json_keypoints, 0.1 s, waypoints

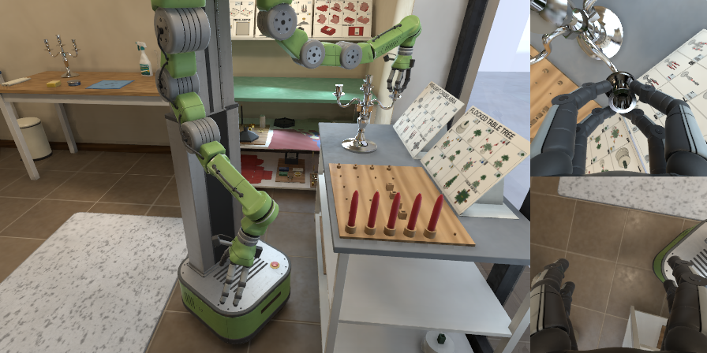R 340 -328 665, -20 -34 -92, -75 66 -8, 126, tips 18 -74 147, 18 74 147, -18 74 147, -18 -74 147. L 358 722 1013, -2 1 -100, 14 99 0, 23, tips 19 21 146, 18 -18 146, -18 -9 144, -18 8 144. Base. Camera 850 -750 1379, -57 66 -49, 76 65 -1
{"right": {"points": [364.7, -287.0, 774.7, 395.2, -376.0, 670.4, 285.5, -280.2, 658.9], "thumb": [18.4, -73.9, 146.7], "index": [18.4, 73.8, 146.7], "middle": [-18.4, 73.7, 146.7], "ring": [-18.4, -73.7, 146.7]}, "left": {"points": [360.4, 721.5, 1133.1, 361.0, 743.5, 1013.2, 354.9, 700.7, 1013.1], "thumb": [19.3, 21.4, 146.2], "index": [18.4, -17.9, 146.1], "middle": [-18.4, -9.2, 144.3], "ring": [-18.4, 7.7, 144.1]}, "base": [0.0, 0.0, 0.000]}

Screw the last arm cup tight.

{"right": {"points": [365.1, -287.4, 774.8, 394.4, -376.7, 670.4, 285.9, -279.5, 659.0], "thumb": [18.4, -73.8, 146.7], "index": [18.4, 73.6, 146.7], "middle": [-18.4, 73.6, 146.7], "ring": [-18.4, -73.6, 146.7]}, "left": {"points": [359.6, 721.4, 1133.9, 353.7, 743.5, 1014.1, 360.2, 700.5, 1013.8], "thumb": [19.2, 20.1, 145.8], "index": [18.4, -19.0, 146.1], "middle": [-18.4, -11.0, 144.7], "ring": [-18.4, 11.8, 144.7]}, "base": [0.3, -0.2, 0.000]}
